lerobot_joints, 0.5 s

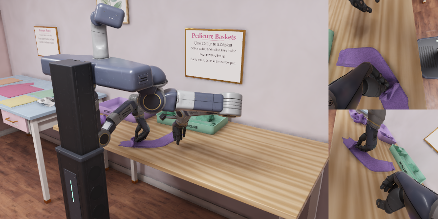R joints 48 81 -115 111 51 -37 35, 423 -82 89, 0 0 -100, 69 73 0, 28, tips 15 25 125, 21 68 125, 4 69 125, -13 69 121, -28 71 109. L joints -1 16 -3 96 8 -109 -49, 396 181 32, -31 39 -87, -48 72 49, 0, tips 13 -42 124, 23 -43 123, 4 -51 128, -13 -46 122, -28 -48 109. Torso joints 609. Base. Camera -741 -921 751, 74 59 -32, 61 -79 -2
{"right_j1.pos": 48.5, "right_j2.pos": 81.4, "right_j3.pos": -115.4, "right_j4.pos": 111.0, "right_j5.pos": 50.8, "right_j6.pos": -36.7, "right_j7.pos": 34.5, "right_grip.pos": 30, "right_thumb_x.pos": 14.8, "right_thumb_y.pos": 25.2, "right_thumb_z.pos": 124.6, "right_index_x.pos": 20.8, "right_index_y.pos": 68.4, "right_index_z.pos": 125.0, "right_middle_x.pos": 3.8, "right_middle_y.pos": 68.6, "right_middle_z.pos": 125.3, "right_ring_x.pos": -12.7, "right_ring_y.pos": 69.1, "right_ring_z.pos": 121.2, "right_little_x.pos": -27.7, "right_little_y.pos": 70.9, "right_little_z.pos": 109.3, "left_j1.pos": -1.0, "left_j2.pos": 16.3, "left_j3.pos": -2.6, "left_j4.pos": 96.0, "left_j5.pos": 8.1, "left_j6.pos": -108.9, "left_j7.pos": -48.7, "left_grip.pos": 0, "left_thumb_x.pos": 13.1, "left_thumb_y.pos": -42.0, "left_thumb_z.pos": 124.1, "left_index_x.pos": 22.8, "left_index_y.pos": -43.4, "left_index_z.pos": 123.2, "left_middle_x.pos": 3.8, "left_middle_y.pos": -51.2, "left_middle_z.pos": 127.9, "left_ring_x.pos": -12.9, "left_ring_y.pos": -46.5, "left_ring_z.pos": 122.1, "left_little_x.pos": -27.5, "left_little_y.pos": -48.4, "left_little_z.pos": 109.5, "t1.pos": 609.3, "forward.pos": 0.0, "left.pos": 0.0, "turn_left.pos": 0.0}

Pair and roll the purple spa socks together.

{"right_j1.pos": 48.7, "right_j2.pos": 81.6, "right_j3.pos": -115.8, "right_j4.pos": 111.0, "right_j5.pos": 51.2, "right_j6.pos": -36.0, "right_j7.pos": 33.7, "right_grip.pos": 30, "right_thumb_x.pos": 14.8, "right_thumb_y.pos": 25.2, "right_thumb_z.pos": 124.7, "right_index_x.pos": 20.8, "right_index_y.pos": 68.3, "right_index_z.pos": 125.0, "right_middle_x.pos": 3.7, "right_middle_y.pos": 68.9, "right_middle_z.pos": 125.3, "right_ring_x.pos": -12.7, "right_ring_y.pos": 69.2, "right_ring_z.pos": 121.2, "right_little_x.pos": -27.6, "right_little_y.pos": 70.6, "right_little_z.pos": 109.3, "left_j1.pos": -1.1, "left_j2.pos": 16.1, "left_j3.pos": -2.8, "left_j4.pos": 95.9, "left_j5.pos": 7.8, "left_j6.pos": -108.6, "left_j7.pos": -48.6, "left_grip.pos": 0, "left_thumb_x.pos": 17.5, "left_thumb_y.pos": -64.0, "left_thumb_z.pos": 114.6, "left_index_x.pos": 19.1, "left_index_y.pos": -36.4, "left_index_z.pos": 119.3, "left_middle_x.pos": 4.7, "left_middle_y.pos": -40.6, "left_middle_z.pos": 122.3, "left_ring_x.pos": -12.9, "left_ring_y.pos": -46.4, "left_ring_z.pos": 122.1, "left_little_x.pos": -27.5, "left_little_y.pos": -48.4, "left_little_z.pos": 109.5, "t1.pos": 609.3, "forward.pos": -0.1, "left.pos": 0.0, "turn_left.pos": 0.0}
